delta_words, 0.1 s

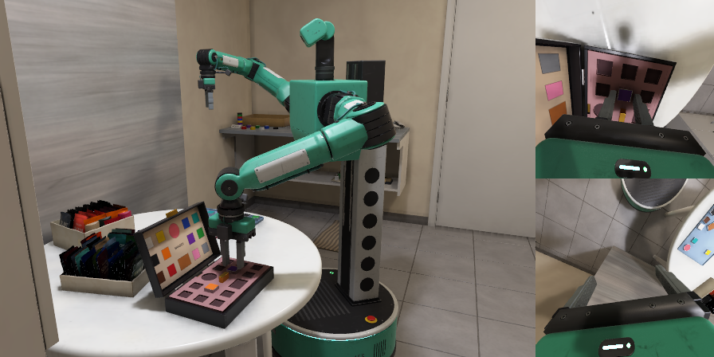R -263 151 1893, 0 100 0, 24 0 -97, 110. L -95 474 980, 0 100 0, 90 0 -44, 32. Base. Camera 1258, 0 25 97, 100 1 0

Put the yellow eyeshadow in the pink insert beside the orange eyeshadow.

R right 0 tipaway 0 L right 3 up 14 away 21 tipaway 0 B500500500
